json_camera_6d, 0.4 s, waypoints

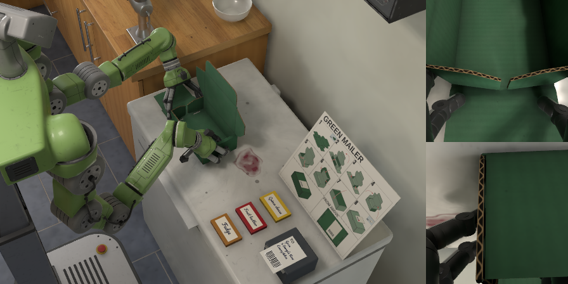R 24 24 2001, 55 19 81, -53 -68 51, 10, tips 19 -14 142, 18 12 142, -18 10 140, -18 -14 143. L -89 -121 2118, 34 91 23, -86 40 -32, 126, tips 18 82 144, 18 -69 149, -18 -44 145, -18 55 143. Base. Camera 1623, 2 -62 -79
{"right": {"position": [0.024, 0.024, 2.001], "rotation": [-0.648, 0.712, 0.269, -0.529, -0.675, 0.514], "gripper": 0.010, "thumb": [0.019, -0.014, 0.142], "index": [0.018, 0.012, 0.142], "middle": [-0.018, 0.010, 0.140], "ring": [-0.018, -0.014, 0.143]}, "left": {"position": [-0.089, -0.121, 2.118], "rotation": [0.380, 0.090, -0.921, -0.861, 0.398, -0.316], "gripper": 0.126, "thumb": [0.018, 0.082, 0.144], "index": [0.018, -0.069, 0.149], "middle": [-0.018, -0.044, 0.145], "ring": [-0.018, 0.055, 0.143]}, "base": [0.000, 0.000, 0.000]}

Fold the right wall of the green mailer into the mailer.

{"right": {"position": [0.023, 0.022, 2.002], "rotation": [-0.647, 0.713, 0.269, -0.533, -0.676, 0.509], "gripper": 0.000, "thumb": [0.019, -0.009, 0.140], "index": [0.018, 0.013, 0.142], "middle": [-0.018, 0.011, 0.140], "ring": [-0.018, -0.008, 0.140]}, "left": {"position": [-0.091, -0.106, 2.130], "rotation": [0.398, 0.071, -0.914, -0.849, 0.406, -0.338], "gripper": 0.121, "thumb": [0.020, 0.076, 0.147], "index": [0.018, -0.069, 0.149], "middle": [-0.018, -0.043, 0.147], "ring": [-0.018, 0.052, 0.145]}, "base": [0.000, 0.000, 0.000]}
